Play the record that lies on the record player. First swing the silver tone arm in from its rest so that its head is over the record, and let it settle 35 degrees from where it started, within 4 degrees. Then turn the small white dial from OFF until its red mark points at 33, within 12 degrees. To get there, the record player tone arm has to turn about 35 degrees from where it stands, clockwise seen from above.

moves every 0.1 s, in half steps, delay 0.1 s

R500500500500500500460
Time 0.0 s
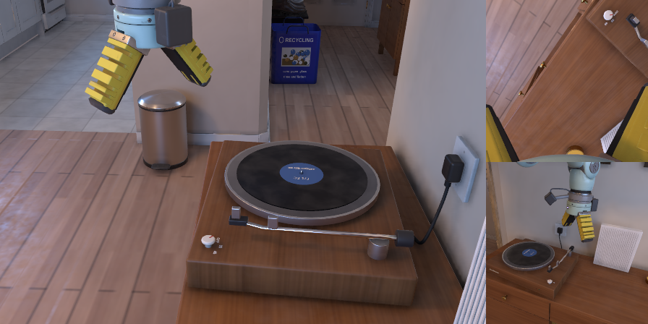C528 R476551385500600500573500569087e441498407

R506502506500496500460
R518504516500490497460e513494516
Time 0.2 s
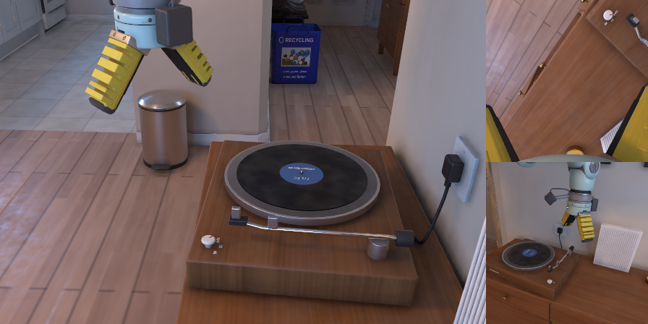C528 R477551386500600500572500569087e441498407

R534506528501482493500e524488527
R548508539503474492460e530488530
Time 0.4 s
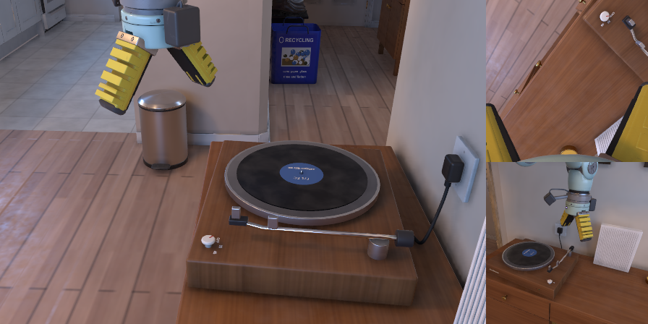C528 R480552389502600500567498574080e444497410

R557510548501468490460e530496524
R561508549501466487500
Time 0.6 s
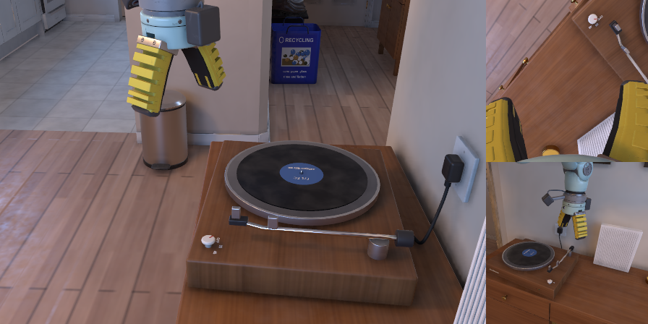C528 R487553393505600501558496581065e447496413

R558510552503466489500
R560510551503468489500
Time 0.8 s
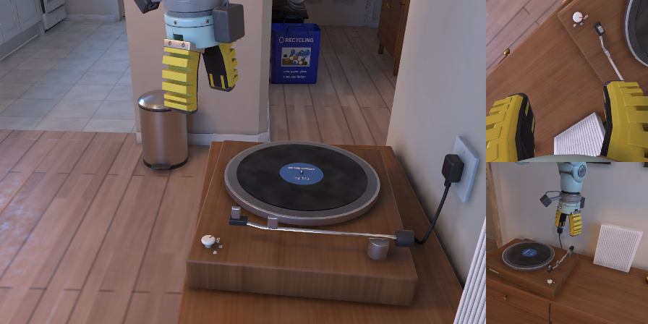C528 R493554399509600503548493588048e450497414

R561510552503468489500
R560508551503466489500
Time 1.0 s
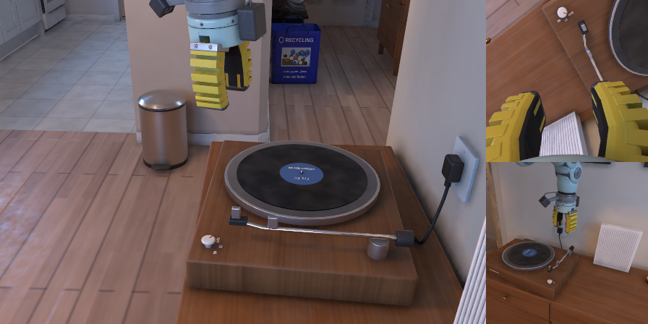C528 R498555402511599504539492592041e452497414

R558508549503468489500
R554508545501470490500
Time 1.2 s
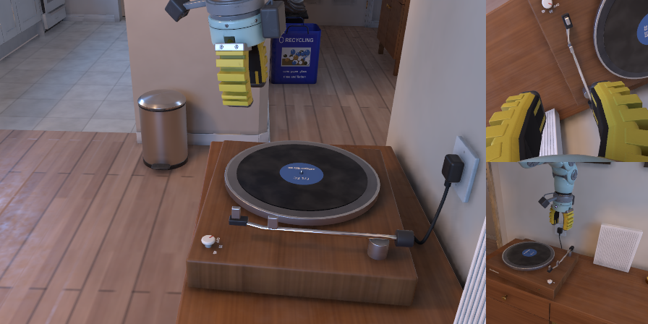C528 R506556409515599507525490596041e457499415

R543506537503476492500
R530504527503484494500
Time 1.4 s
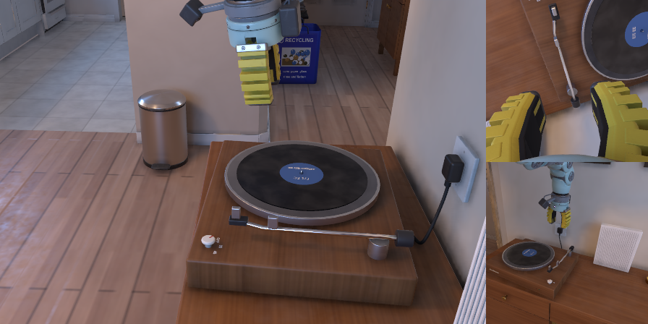C528 R511557413517598508515489598041e461499415

R514504514503492497500
R506500506501496499500
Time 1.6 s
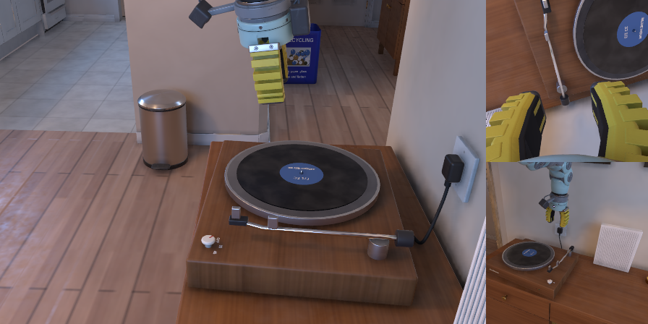C528 R512557414518598509512488599041e461499415

R501500501
hold
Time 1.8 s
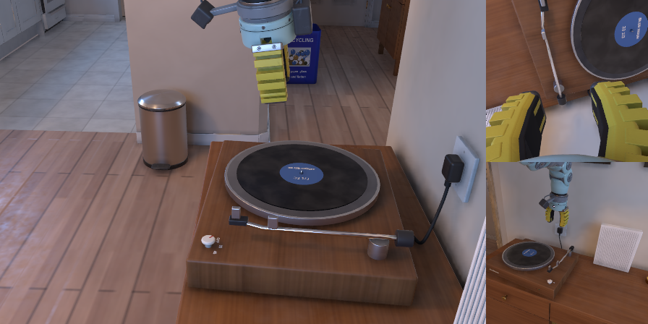C528 R513557415518598510511488599041e462499415

hold
R499504499
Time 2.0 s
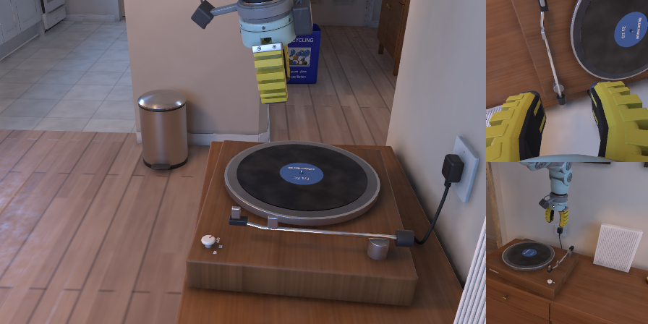C528 R513557415518598510511488599041e462499415

R500512500e499512501
R500526500e499526501
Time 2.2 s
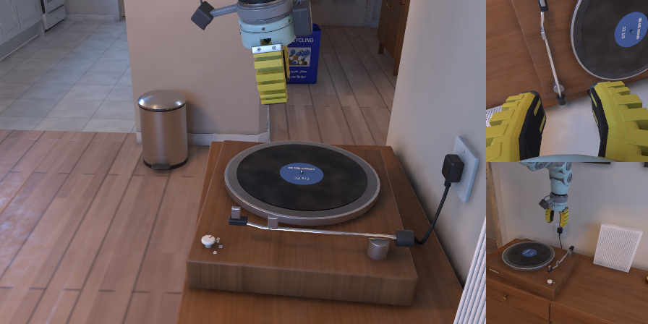C528 R513559415518598510511488599041e462500415

R500538500e500538500
R500546500e499544499
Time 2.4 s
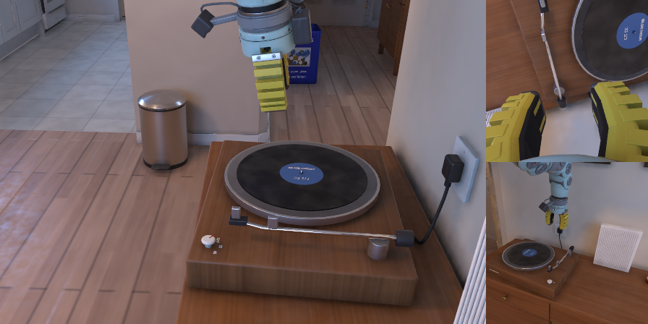C528 R513563415518598510511488599041e462504415

R501556499e500548497
R501552499e501546499
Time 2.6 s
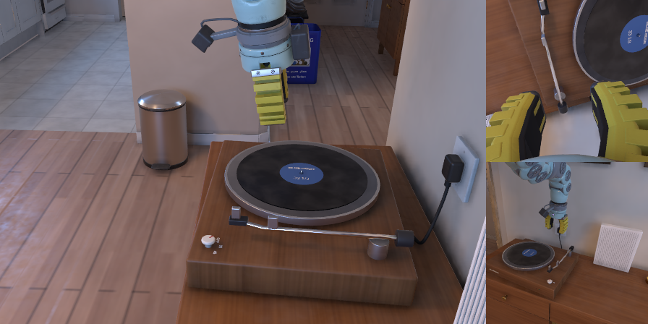C528 R513569415518598510511488599041e462510415

R501544499e500542500
R500540500e499542501
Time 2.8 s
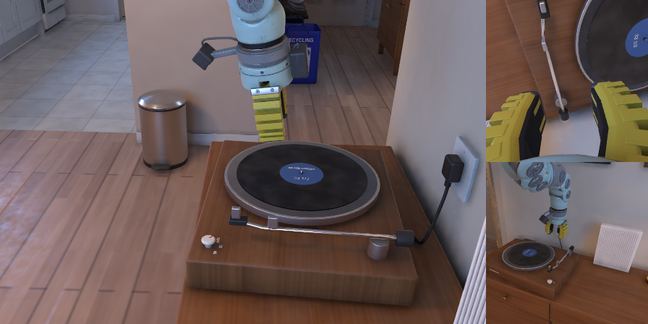C528 R513572415518598510511488599041e462512414

R500542500e497542500
R500542500e497542500
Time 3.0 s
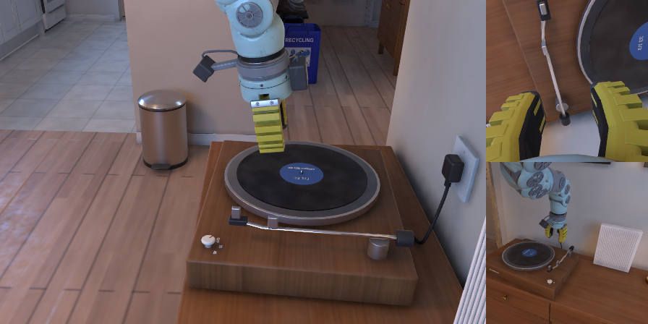C528 R513577415518598510511488599041e462516415

R500540500e500542500
R500540500e499542501
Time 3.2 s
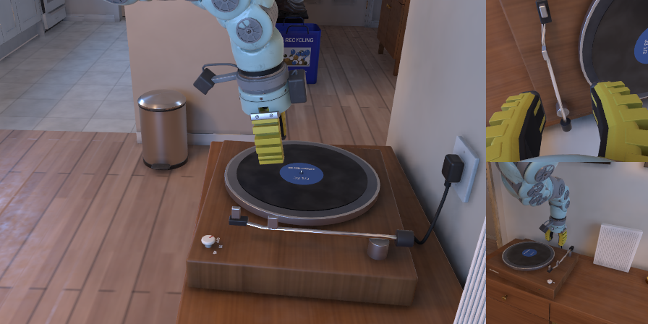C528 R513581415518598510511488599041e462521414

R500542500e499544501
R500546500e500546500
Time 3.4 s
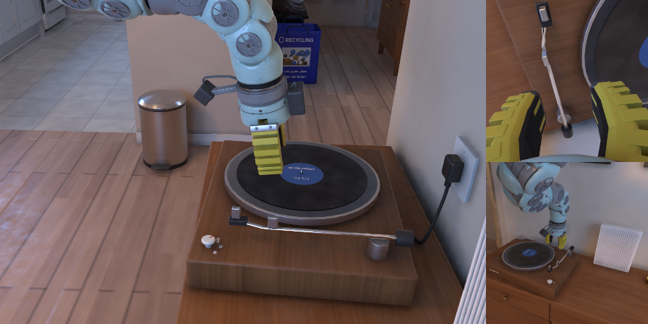C528 R513586415518598510511488599041e462525415

R500546500e500544500
R501542499e500542500
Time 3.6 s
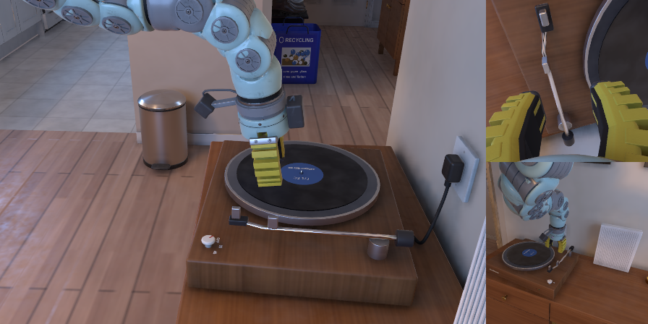C528 R513592415518598510511488599041e462533415

R500536500e499540501
R500528500e497536503
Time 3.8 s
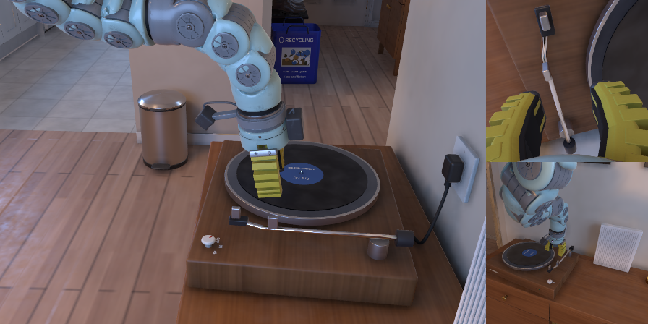C528 R513596415518598510511488599041e462537415

R500516500e497522503
hold
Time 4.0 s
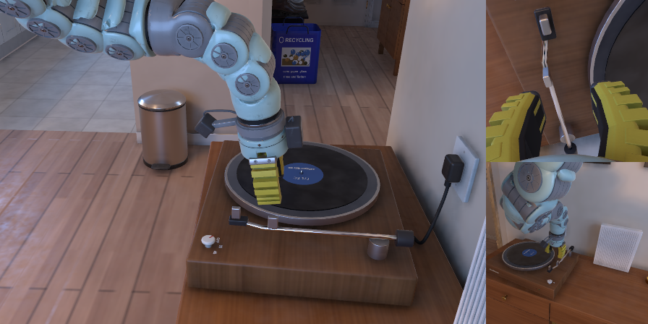C528 R513598415518598510511488599041e462540415

hold
hold
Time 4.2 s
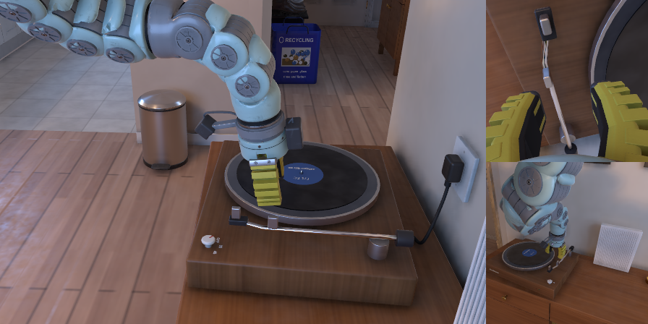C528 R513598415518598510511488599041e462540415

hold
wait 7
R503516492
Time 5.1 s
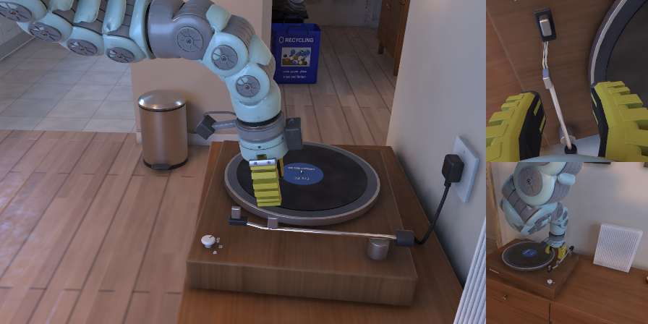C528 R513598415518598510511488599041e462540415

R504532482500498500460
R506548477
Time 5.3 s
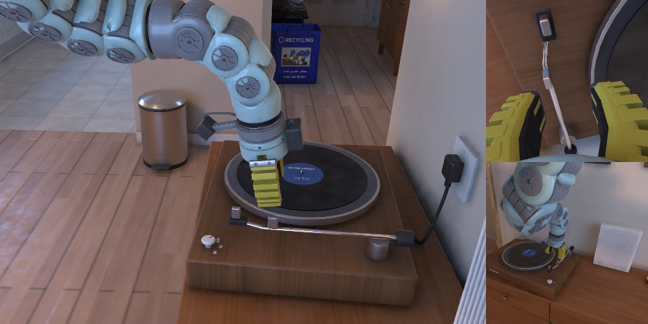C528 R513600414518598510511488599041e463541413

R507552482
R504546493501500499500
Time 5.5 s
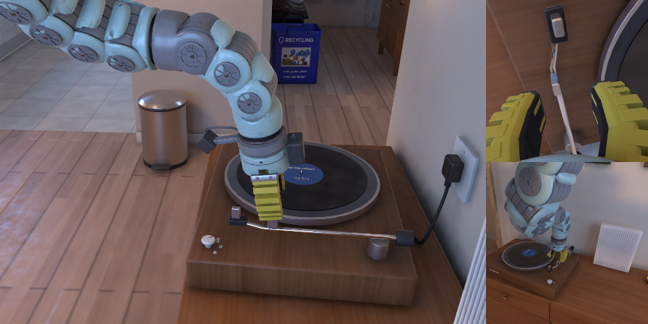C528 R514606411518598510510488599040e464544411

R504530499
R500516503
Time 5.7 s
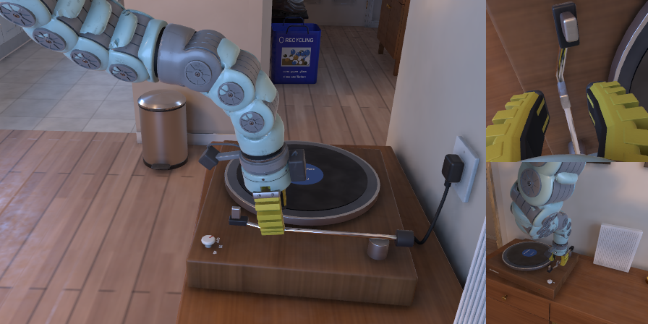C528 R514609410518598510510488599031e465545410

R500504500
hold
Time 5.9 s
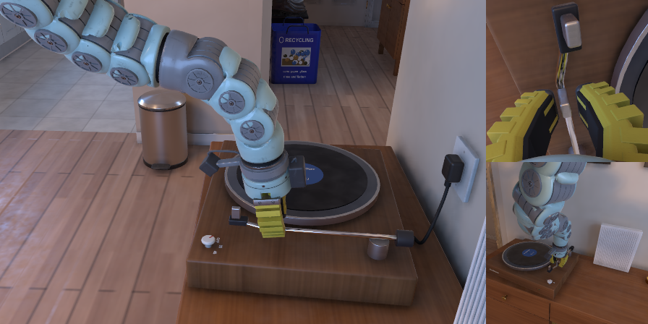C528 R515611411519598510510488599010e465546409

hold
hold
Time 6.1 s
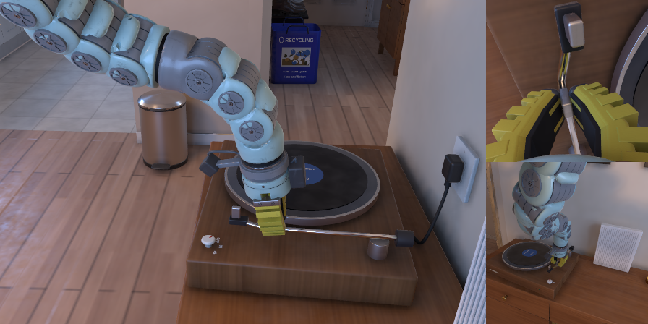C528 R515611411519598510510488599007e465546409

hold
R500504517500512500500
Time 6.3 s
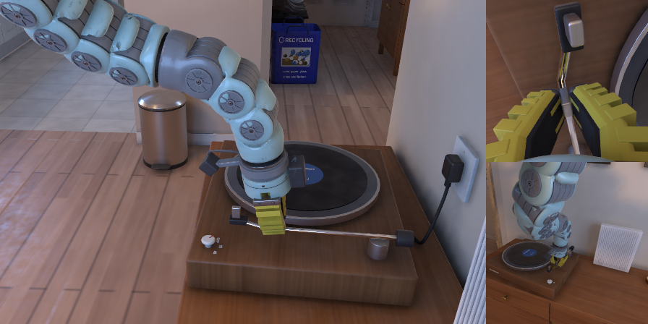C528 R515611411519598510510488599006e465546409

R503504534500524500500
R507504547501532501500
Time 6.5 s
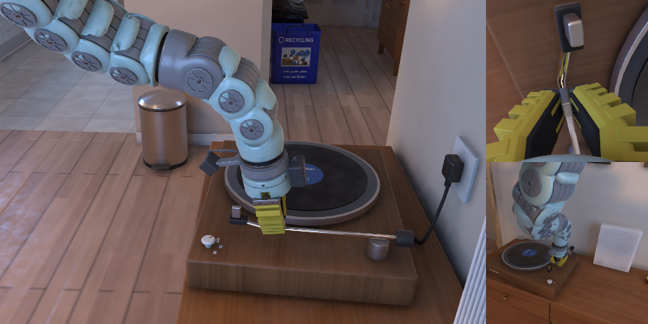C528 R515611413519598509515488598006e465545412

R511504551501536501500
R514504554500540500500
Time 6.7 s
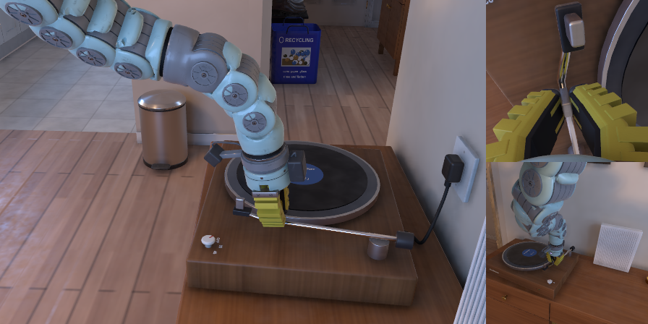C528 R516611418520598507526488596006e467543414

R517502554501540501500
R521502552501540501500
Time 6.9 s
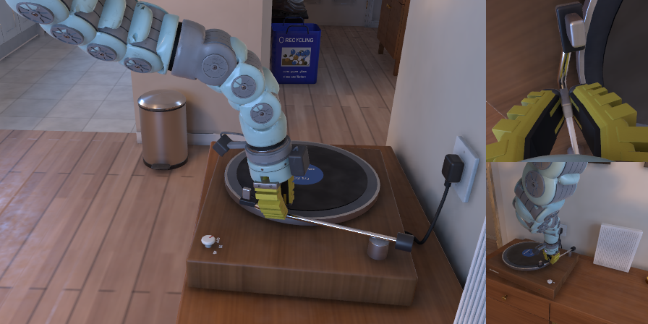C528 R518611424521598503540488591006e470542416

R523504551501538501500
R518502541501530501500
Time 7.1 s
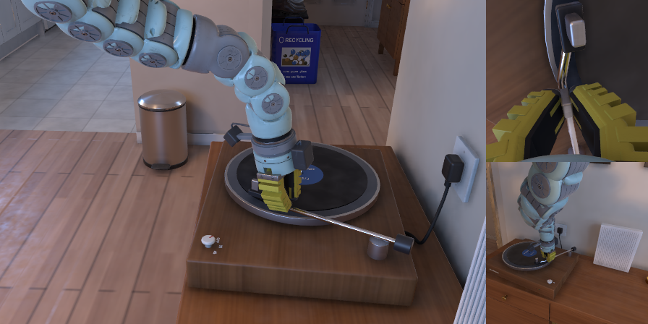C528 R521611429521598500553489584006e476540417

R511502528501522501516
R504502516503512500500
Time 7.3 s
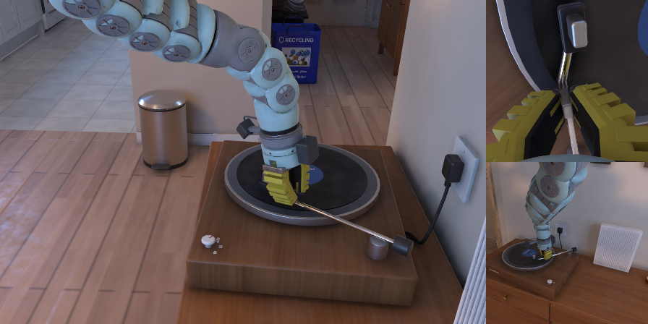C528 R524611432521598498561489579006e481539417

R499502510503506500500
hold
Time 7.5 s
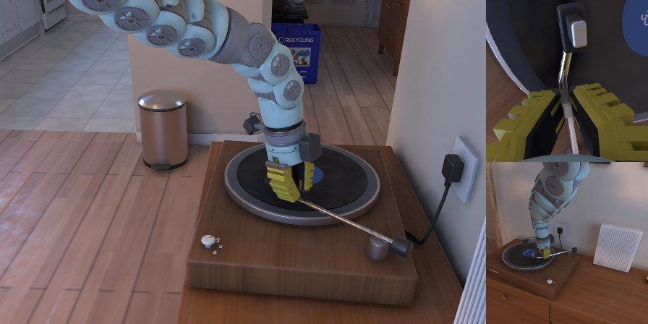C528 R525611433522598497564488576005e482538417

hold
hold
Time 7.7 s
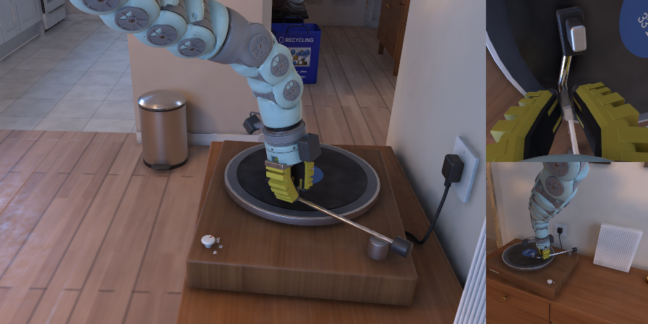C528 R524611434521598498564488576016e482538417

hold
hold
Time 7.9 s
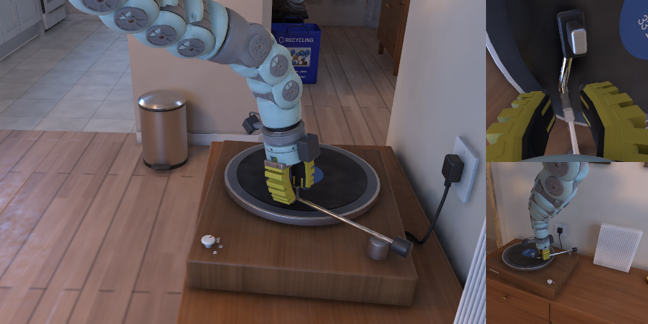C528 R524611434521598498564488576024e482539417

hold
R500482500
R496466499500500500516
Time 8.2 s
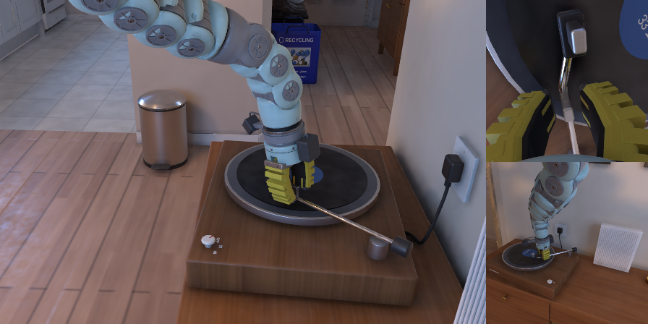C528 R524611434521598498564488576024e481538418

R480458486500500506500
R462460470500500508500e448480521
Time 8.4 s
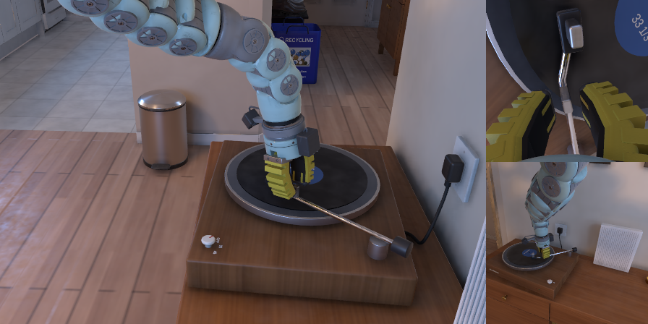C528 R523606434521598499564487576024e476538420

R438484449499500513500
R418512438499500516500
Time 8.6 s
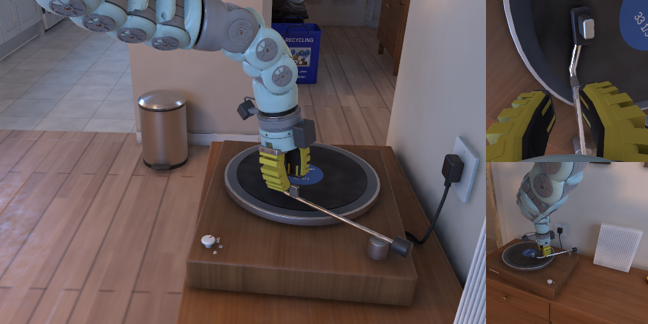C528 R518602430517598499565489576028e469535422

R408526431499500516500
R411524434499500516500
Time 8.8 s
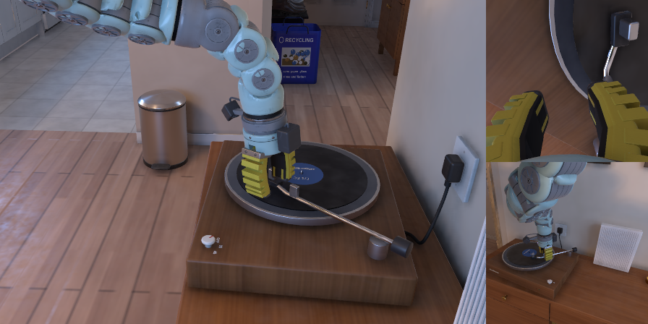C528 R511604425513599499565492576041e466536422

R421522441499500513500
R433518451500500511500
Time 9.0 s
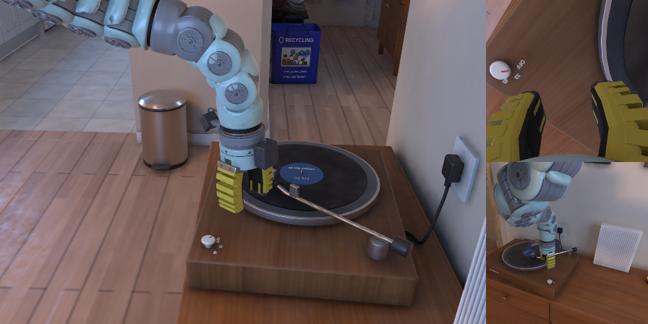C528 R499607417506600500565496576041e457538421

R450514465499498510500
R470508476
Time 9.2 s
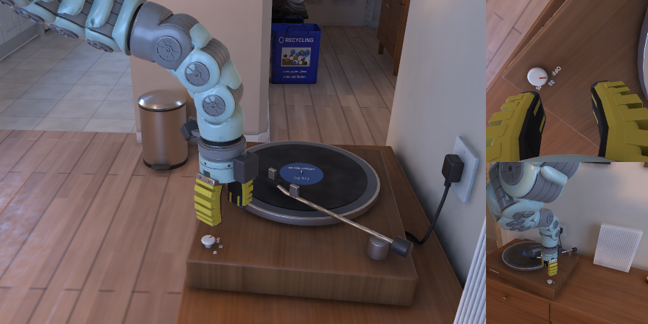C528 R493609412502600501565498576041e454539420

R483506489499500504500
hold
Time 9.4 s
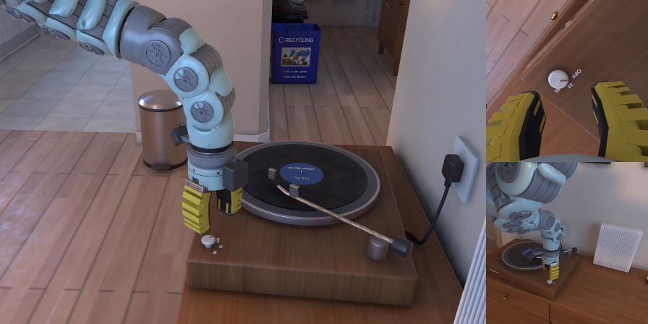C528 R490610411501600500565499576041e453539420

hold
hold
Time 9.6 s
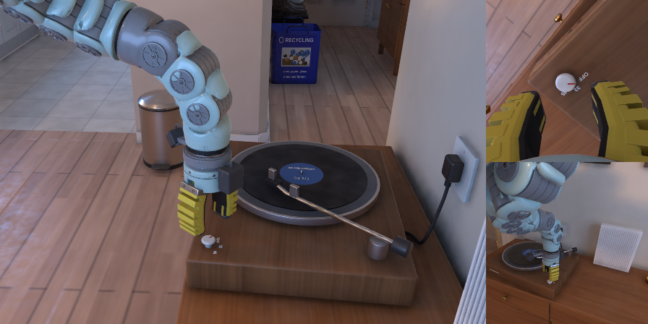C528 R490610410500600500565500576041e453539420

R499512499
R499526499
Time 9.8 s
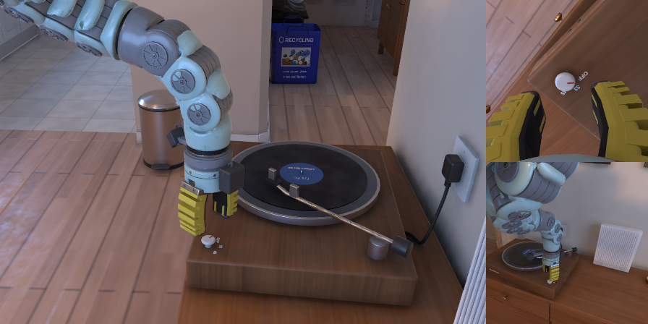C528 R490610410500600500565500576041e453539420

R499536499
R500536500501500499469
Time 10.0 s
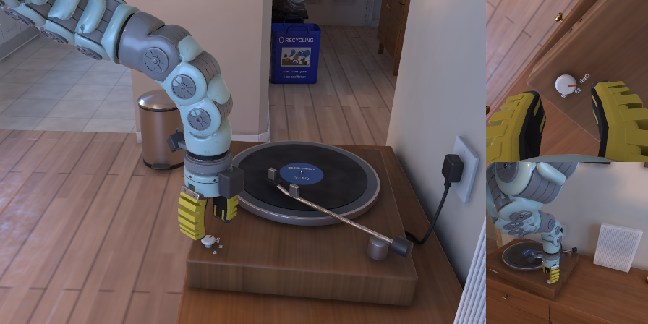C528 R489613410500600500565501576041e453541419

R500530500
R499522501
